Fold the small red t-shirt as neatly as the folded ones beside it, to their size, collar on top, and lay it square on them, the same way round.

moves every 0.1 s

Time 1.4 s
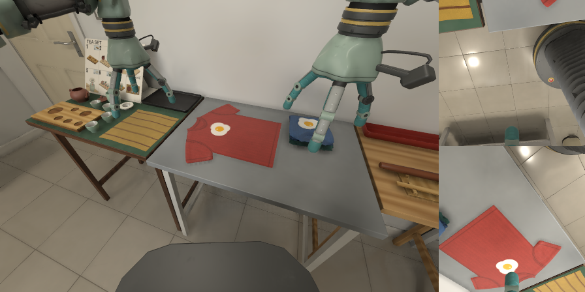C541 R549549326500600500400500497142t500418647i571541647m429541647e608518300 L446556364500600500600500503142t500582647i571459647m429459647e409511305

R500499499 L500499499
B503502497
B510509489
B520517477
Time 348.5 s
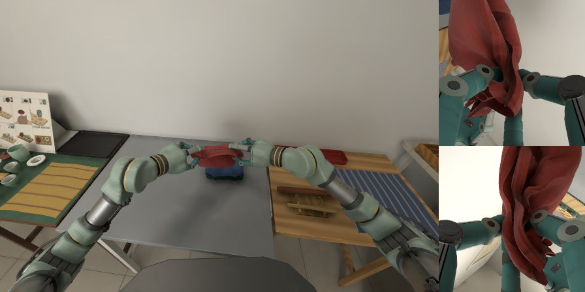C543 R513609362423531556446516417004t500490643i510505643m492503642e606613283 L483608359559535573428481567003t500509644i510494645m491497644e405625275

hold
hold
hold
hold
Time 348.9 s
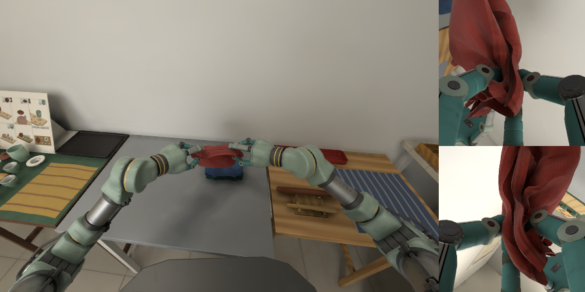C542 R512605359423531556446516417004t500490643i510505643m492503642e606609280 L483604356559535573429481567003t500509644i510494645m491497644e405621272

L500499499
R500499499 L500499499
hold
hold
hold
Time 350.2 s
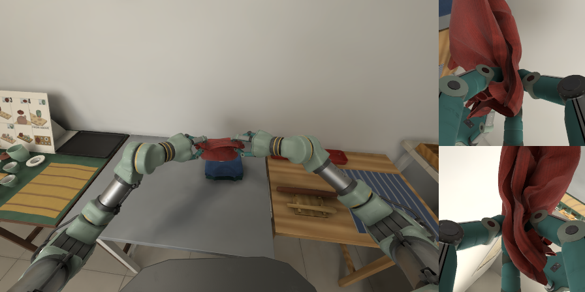C542 R515606371424534555445511417004t500490643i510505643m492503642e603605286 L485605368560539570429484569003t500509644i510494645m491497644e410618280

R505501522497501500500 L504501522497500500500
R505501521497501500500 L504501522497500500500
R505501521 L504502521497501500500
R505502520497501500500 L504501521
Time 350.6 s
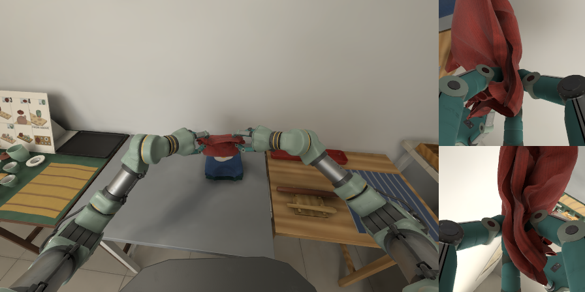C542 R517607378424535555445509417004t500490643i510505643m492503642e601603289 L487606375560541569430486570003t500509644i510494645m491497644e413615285

R505502519 L503501520497500500500
R504502518497501500500 L503501520497500500500
R503502518497501500500 L503502519497500500500
R503502517 L503502518497500500500
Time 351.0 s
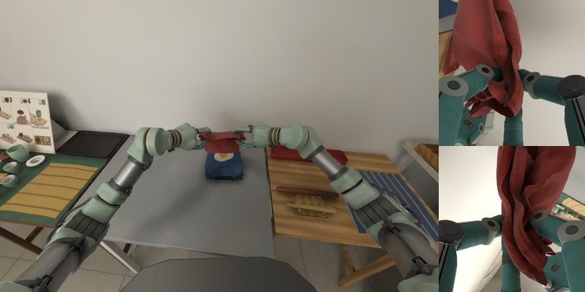C542 R518608384424537554444506417004t500490643i510505643m492503642e598601293 L488607382560543567430488570003t500509644i510494645m491497644e416612289

R503503517497501500500 L502502517497500500500
R503502516497500500500 L502502517497500500500
R503502515 L502502516
R503503515497500500500 L502503516498501500500
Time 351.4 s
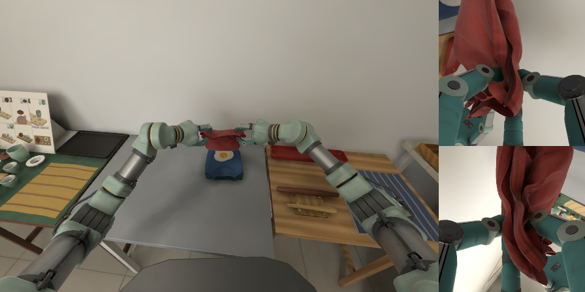C542 R519609390424538553444504417004t500490643i510505643m492503642e595600296 L489608387560545566430490571003t500509644i510494645m491497644e419610293

R503503514498501500500 L502503515498501500500
R503504514498501500500 L502504515498501500500
R503505514498501500500 L502504514497500500500
R503505514498501500500 L502504514
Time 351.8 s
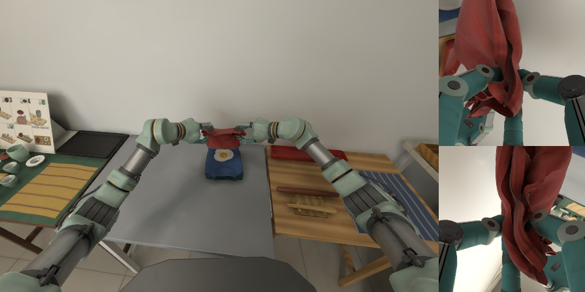C542 R520611394425540553443502418004t500490643i510505643m492503642e592598298 L490610392561547564431492572003t500509644i510494645m491497644e422607296

R503505513498501500500 L502505514498500500500
R502505512498501500500 L502506513498500500500
R503506512498501500500 L501506513498500500500
R502506511498500500500 L501506512498500500500
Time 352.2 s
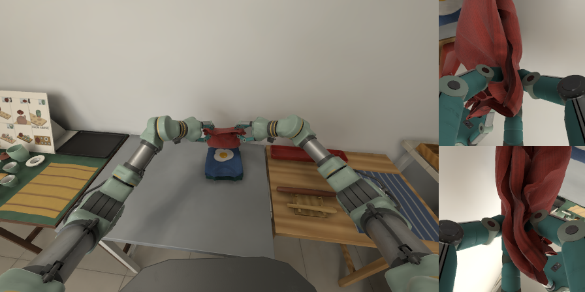C542 R521614399425541552443500418004t500490643i510505643m492503642e589597301 L491612397561548563431494572003t500509644i510494645m491497644e425605298

R502506511498500500500 L501506511498500500500
R502507510498500499500 L501506511498501500500
R501507509497501500500 L501506510497501500500
R501507508 L500507509
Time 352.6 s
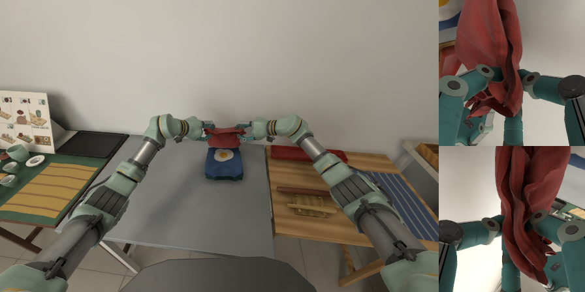C542 R521616402425542551443498418004t500490643i510505643m492503642e585595303 L491615400562550561432496573003t500509644i510494645m491497644e428603301

R501505505 L500505506
hold
hold
hold
L499498498
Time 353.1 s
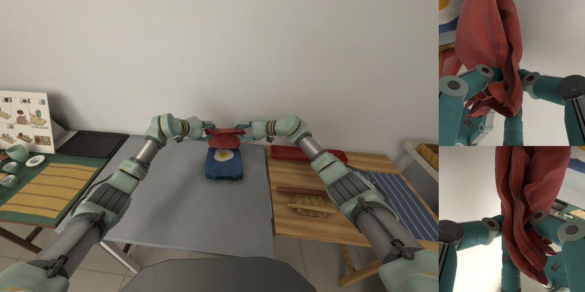C542 R521618404425542551442497419004t500490643i510505643m492503642e583595304 L492616402562550560432496573003t500509644i510494645m491497644e430602302

hold
R500498499 L499498499
R500498503 L499499502
R500499507 L499499506
R501500509500500499500 L499500509
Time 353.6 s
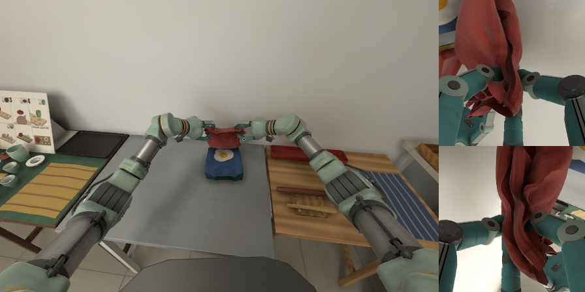C542 R521618405425542551442497418004t500490643i510505643m492503642e582594305 L492616403562550560432496573003t500509644i510494645m491497644e430601302

R501501510 L499501510
R500501508 L499501508
R500502506t500520487 L499502506
R500501503 L499502504499499500500
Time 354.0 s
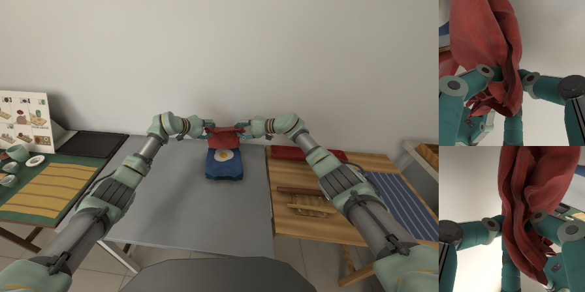C542 R522619408426543551442497418004t500490643i510505643m492503642e578591308 L492617406562550560432496573003t500509644i510494645m491497644e432599304

R500502501 L499503502
R500503499 L499503500
R501504498 L500504498
R500505496 L499505496
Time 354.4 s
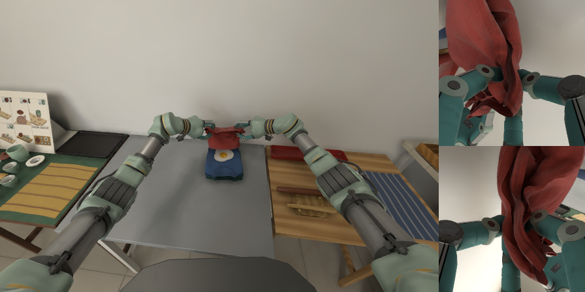C542 R522620409426543551442497418004t500490643i510505643m492503642e576591308 L492619407562551560431497573003t500509644i510494645m491497644e433598304

R500505494 L499506494
R500506493 L499506493
R500505492 L499506493
R501505491 L499506492501500500500
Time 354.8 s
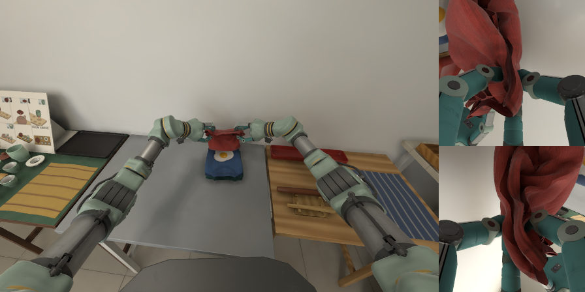C542 R521623408426543551442497418004t500490643i510505643m492503642e577593307 L492621406561551560431497573003t500509644i510494645m491497644e433600303

R501505490 L499505491
R501505489 L499505490
R500504488501500500500 L499504488501500500500
R499503487 L499504487502500500500
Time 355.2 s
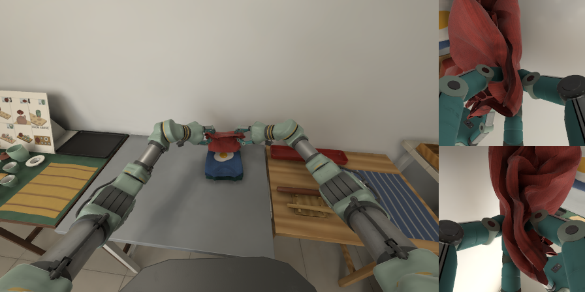C542 R522625405426543551442498419004t500490643i510505643m492503642e579596305 L492623403561550561431496573003t500509644i510494645m491497644e432603301

R499504486502500500500 L499504486
R500504485 L499505486502500500500
R500504485502500500500 L499504486
R500504486 L499505486
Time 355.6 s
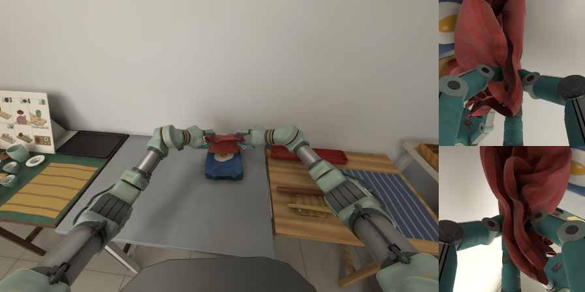C542 R522627401426542552442499419004t500490643i510505643m492503642e582599302 L491625399561549562431495572003t500509644i510494645m491497644e430607298

R500504487502500500500 L499504487501500500500
R500505487 L499505488502500500500
R500505488502500500500 L499505488
R500505488 L499505489
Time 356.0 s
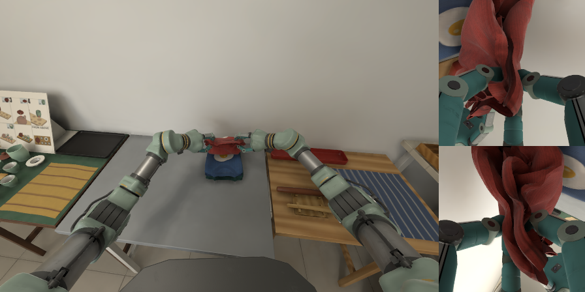C542 R521629398426541553442500419004t500490643i510505643m492503642e585602299 L491627396561548563431493572003t500509644i510494645m491497644e428611295

R500505489502500500500 L500505489501500500500
R500505489 L499505489501500499500
R500506489 L499506489502500499500
R500505489501500500500 L499506489
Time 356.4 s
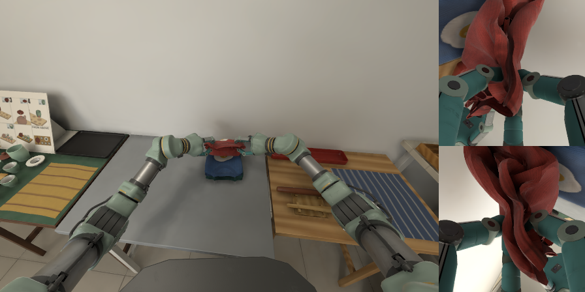C542 R521631395426540554442502419004t500490643i510505643m492503642e587605296 L491630393562547563431493572003t500509644i510494645m491497644e427613292

R500505490502500500500 L499506490502500500500
hold
R500501495
hold
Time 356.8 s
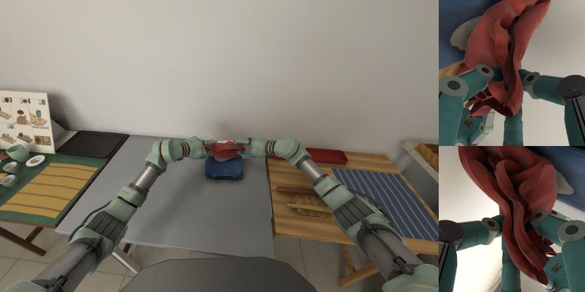C542 R521632394426540554442503419004t500490643i510505643m492503642e588607294 L491631392562546564431492572003t500509644i510494645m491497644e426616290

hold
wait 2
R500501495 L499501495
R500503492 L499503492
R500505489 L499505489501500500500
